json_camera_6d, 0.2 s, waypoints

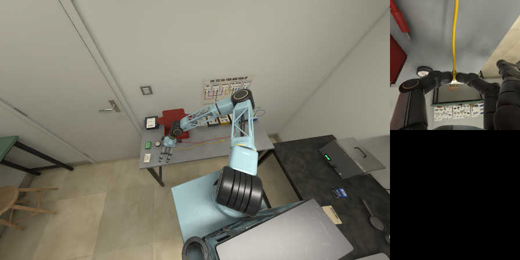R -260 165 1087, -48 65 59, 17 73 -67, 4, tips 0 -16 158, 30 100 173, 0 11 161, -30 104 172. Camera 1027, 0 -60 -80
{"arm": {"position": [-0.260, 0.165, 1.087], "rotation": [0.859, 0.225, 0.460, 0.166, 0.728, -0.666], "gripper": 0.004, "thumb": [0.000, -0.016, 0.158], "index": [0.030, 0.100, 0.173], "middle": [0.000, 0.011, 0.161], "ring": [-0.030, 0.104, 0.172]}}

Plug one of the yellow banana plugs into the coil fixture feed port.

{"arm": {"position": [-0.239, 0.137, 1.050], "rotation": [0.865, 0.221, 0.451, 0.148, 0.746, -0.649], "gripper": 0.000, "thumb": [0.000, -0.008, 0.153], "index": [0.030, 0.095, 0.176], "middle": [0.000, -0.002, 0.153], "ring": [-0.030, 0.099, 0.174]}}
